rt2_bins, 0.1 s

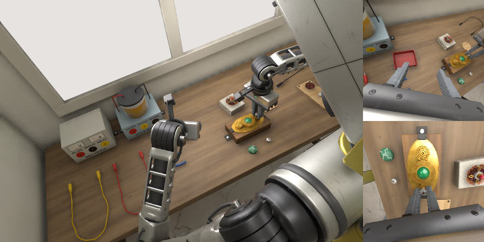R 395 -117 69, 0 0 -100, 99 11 0, 15. L 425 152 173, 52 -46 -72, -66 -75 1, 66. Base. Camera 4 308 737, 61 -20 -77, -49 -86 -16

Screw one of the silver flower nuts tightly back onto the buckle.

0 128 128 128 128 128 82 255 128 128 128 128 128 128 102 128 128 128
